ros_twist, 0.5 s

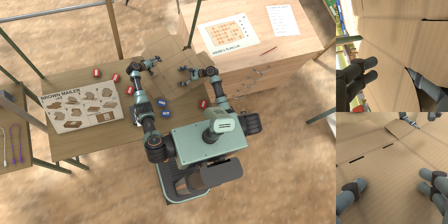R 586 -78 20, 33 77 -54, 94 -33 10, 79, tips 0 -48 145, 12 48 146, -12 48 146. L 720 50 39, 34 -76 -56, -10 56 -82, 45, tips 0 32 145, 12 -30 147, -12 -30 147. Base. Camera -131 311 1601, 29 -14 -95, -28 -96 6

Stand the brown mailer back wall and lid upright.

right_twist: {linear: {x: 0.001, y: 0.000, z: 0.000}, angular: {x: 0.00, y: 0.00, z: 0.00}}
right_gripper: {position: 0.081}
right_thumb: {thumb_x: 0.000, thumb_y: -0.002, thumb_z: 0.002}
right_index: {index_x: 0.000, index_y: 0.000, index_z: 0.000}
right_middle: {middle_x: 0.000, middle_y: 0.000, middle_z: 0.000}
left_twist: {linear: {x: -0.022, y: -0.009, z: 0.018}, angular: {x: 0.09, y: -0.26, z: -0.26}}
left_gripper: {position: 0.045}
left_thumb: {thumb_x: 0.000, thumb_y: -0.002, thumb_z: 0.001}
left_index: {index_x: 0.000, index_y: 0.000, index_z: 0.000}
left_middle: {middle_x: 0.000, middle_y: 0.000, middle_z: 0.000}
cmd_vel: {linear: {x: 0.000, y: 0.000}, angular: {z: 0.000}}
